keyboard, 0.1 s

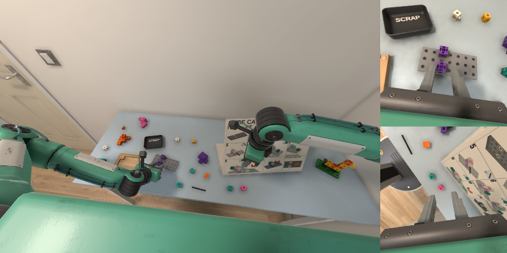R 213 483 238, 0 100 0, 44 0 90, 32. L -162 666 297, 25 72 65, 94 -3 -33, 32. Base. Head 6 50. Camera 1487, 0 77 64, 100 0 0

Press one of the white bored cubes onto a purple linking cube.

L> r8 w3 k3 q4 l4
